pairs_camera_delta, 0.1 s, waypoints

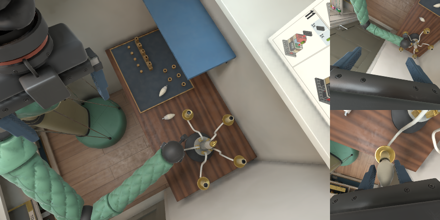R 32 217 929, -1 24 97, 89 45 -10, 46. L -152 2 287, -5 51 86, 76 -54 36, 110. Base. Camera 1215, 2 -24 -97

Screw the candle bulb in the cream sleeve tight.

R: position x=+0 y=+0 z=+0 rotation rx=+0.3 ry=-9.9 rz=-39.4 | L: position x=+0 y=+0 z=+0 rotation rx=+0.7 ry=+0.4 rz=-0.3 | base forward=+0 left=+0 turn_left=+0.0
